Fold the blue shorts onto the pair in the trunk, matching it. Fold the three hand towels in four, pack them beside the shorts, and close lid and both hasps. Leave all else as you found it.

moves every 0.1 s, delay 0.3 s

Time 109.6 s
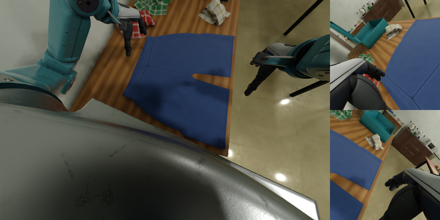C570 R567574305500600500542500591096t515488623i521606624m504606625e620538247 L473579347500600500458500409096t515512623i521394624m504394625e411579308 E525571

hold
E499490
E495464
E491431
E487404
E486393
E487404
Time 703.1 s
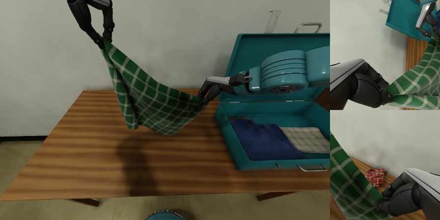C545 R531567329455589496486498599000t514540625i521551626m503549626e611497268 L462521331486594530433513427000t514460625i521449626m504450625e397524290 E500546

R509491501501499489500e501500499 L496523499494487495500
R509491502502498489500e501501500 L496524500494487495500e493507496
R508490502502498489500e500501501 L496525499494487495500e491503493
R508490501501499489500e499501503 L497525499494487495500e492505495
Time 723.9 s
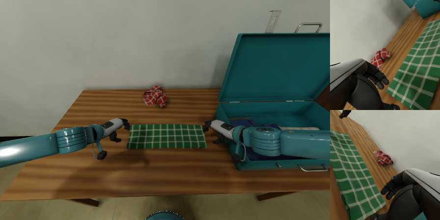C545 R551615325489597519449478583050t515514624i521580626m504579625e626540266 L451615328510597520454522414050t515486625i521421625m504420625e374556262 E500546

R475499504496483497500e472474530 L527499514497517503500
R474499504497483497500e465474531 L528499513497517503500
R473501503498483497500e461475530 L528501512498517503500
R473502503499484497500 L528501511499517503500
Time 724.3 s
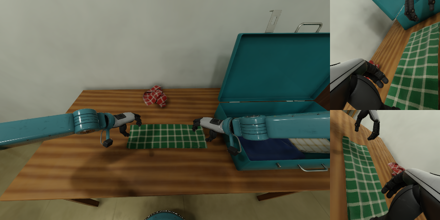C545 R540614326489599512428484567055t515511624i521582625m504582625e618531277 L463614334511599512434516427055t515489624i521419625m504418625e381552274 E500546

R473503502499485497500 L527504510498517503500
R473503503499485497500 L528503510499517503500
R472504502499485497500 L528505510499517503500
R472506502499485497500e459496516 L528506509499517503500
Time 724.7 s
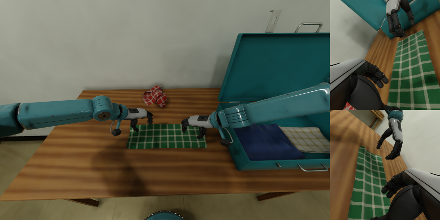C545 R529614327491599506413489548055t515511624i521582625m504582625e602521290 L474615339508599507417511445055t515489624i521419625m504418625e392548286 E500546

R471508502498485497500e464503513 L529508509499517503500
R470509501498485496500e464508512 L531508508499517503500
R470509501499485497500 L529509507499517503500
R472507501500487498500 L526507507499515502500
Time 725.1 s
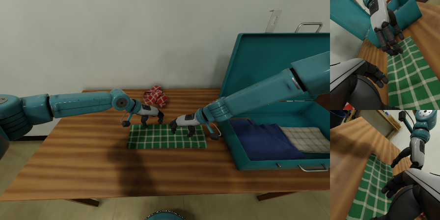C545 R518616329494600503404494528055t515511624i521582625m504582625e585516298 L486617343505600503406506467055t515489624i521419625m504418625e405549295 E500546

R478507500499490498500 L521508504499512502500
R484506501500492498500e484509504 L517506504500509502500
R490504500500495499500 L510503502501505501500
hold
